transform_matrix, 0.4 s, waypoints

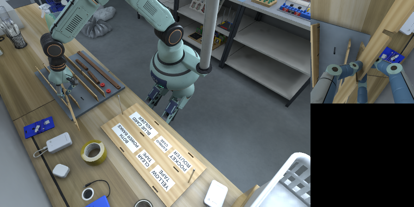R 543 -107 156, 17 -4 -98, 96 -22 18, 10, tips 0 -7 145, 14 9 146, -14 9 147. Base. Camera 625 623 810, -42 -47 -78, -74 67 0
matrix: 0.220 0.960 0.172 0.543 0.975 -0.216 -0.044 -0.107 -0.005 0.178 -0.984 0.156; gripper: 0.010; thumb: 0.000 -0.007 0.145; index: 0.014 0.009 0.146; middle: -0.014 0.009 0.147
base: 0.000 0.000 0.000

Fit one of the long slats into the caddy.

matrix: 0.221 0.960 0.173 0.543 0.975 -0.216 -0.044 -0.107 -0.005 0.178 -0.984 0.157; gripper: 0.000; thumb: 0.000 0.009 0.136; index: 0.010 -0.004 0.142; middle: -0.010 -0.003 0.142
base: 0.011 0.015 -0.018
